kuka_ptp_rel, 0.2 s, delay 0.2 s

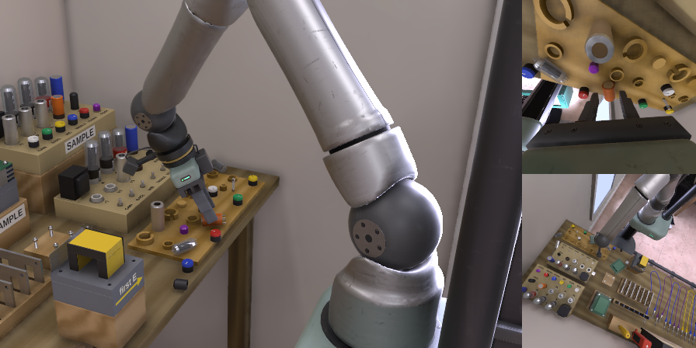R joints 25 36 2 109 -27 54 -34, 413 -241 44, -36 -22 -91, 51 -86 0, 38. Torso joints 485. Camera -54 745 660, 31 -84 -44, -93 -36 3

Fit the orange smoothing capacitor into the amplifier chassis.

PTP_REL {A1 -0.09, A2 0.63, A3 -0.13, A4 -0.05, A5 -0.15, A6 -0.56, A7 0.26}
